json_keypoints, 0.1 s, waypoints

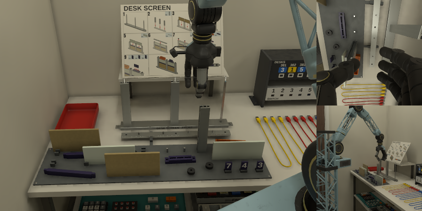R 685 -115 252, 9 -4 -100, 90 -42 10, 38, tips 0 -32 176, 30 29 178, 0 30 178, -30 29 178. Base. Camera -116 449 761, 76 -39 -52, -46 -89 -1
{"arm": {"points": [674.4, -110.8, 371.0, 659.3, -103.0, 248.8, 711.4, -127.4, 254.4], "thumb": [0.0, -31.6, 175.8], "index": [30.3, 28.9, 178.2], "middle": [0.0, 29.5, 178.3], "ring": [-30.3, 29.3, 177.9]}, "base": [0.0, 0.0, 0.000]}

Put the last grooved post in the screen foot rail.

{"arm": {"points": [625.7, -109.0, 355.2, 608.3, -101.3, 233.2, 660.5, -126.1, 238.0], "thumb": [0.0, -31.8, 176.3], "index": [30.3, 28.7, 178.2], "middle": [0.0, 30.2, 178.4], "ring": [-30.3, 28.2, 178.2]}}
